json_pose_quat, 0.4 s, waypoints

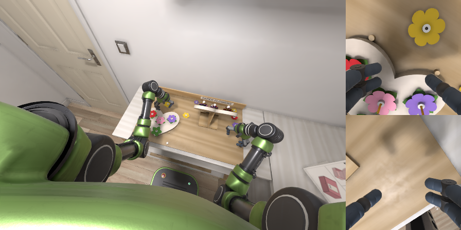R 439 -273 112, 0 0 -100, -57 -82 0, 62, tips 0 -40 139, 12 39 140, -12 39 140. L 566 221 73, -1 0 -100, 41 -91 -1, 62, tips 0 40 139, 12 -39 140, -12 -39 140. Base. Camera 99 19 811, 49 14 -86, 28 -96 0
{"right": {"position": [0.439, -0.273, 0.112], "rotation": [0.001, 0.954, -0.299, 0.001], "gripper": 0.062, "thumb": [0.000, -0.040, 0.139], "index": [0.012, 0.039, 0.140], "middle": [-0.012, 0.039, 0.140]}, "left": {"position": [0.566, 0.221, 0.073], "rotation": [0.003, -0.978, -0.208, 0.004], "gripper": 0.062, "thumb": [0.000, 0.040, 0.139], "index": [0.012, -0.039, 0.140], "middle": [-0.012, -0.039, 0.140]}, "base": [0.000, 0.000, 0.000]}

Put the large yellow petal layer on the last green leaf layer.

{"right": {"index": [0.012, 0.038, 0.140]}, "left": {"position": [0.646, 0.219, 0.047], "rotation": [-0.001, -0.995, -0.098, 0.000], "index": [0.012, -0.039, 0.141], "middle": [-0.012, -0.038, 0.140]}}
